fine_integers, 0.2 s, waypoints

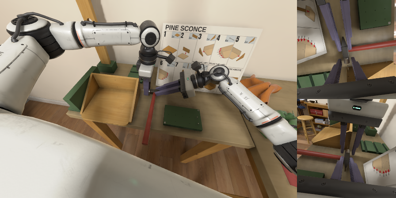R 483 97 36, -16 85 -51, 98 19 0, 21. L 475 155 33, 0 4 -100, -99 -16 0, 36. Base. Head 20 52. Camera 141 26 415, 58 21 -79, 34 -94 0
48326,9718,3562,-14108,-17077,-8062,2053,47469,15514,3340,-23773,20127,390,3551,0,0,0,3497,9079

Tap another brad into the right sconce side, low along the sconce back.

48616,8329,4554,-14177,-16909,-8056,0,47474,15208,4941,-23808,20155,272,3551,-6,24,6,3478,9075
